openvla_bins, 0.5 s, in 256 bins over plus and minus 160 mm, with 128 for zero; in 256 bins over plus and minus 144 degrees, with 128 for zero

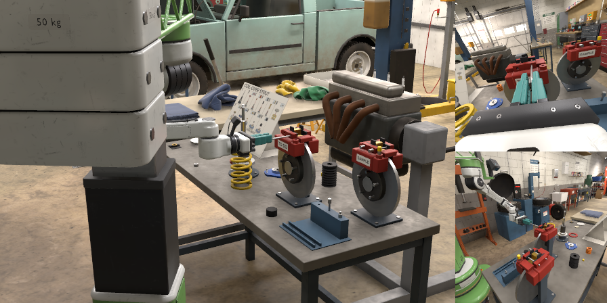R 139 -48 2103, 89 -15 42, 45 28 -85, 10. Base. Camera 1665, -2 -95 -32

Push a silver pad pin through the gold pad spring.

159 123 142 128 128 128 0 128 128 128
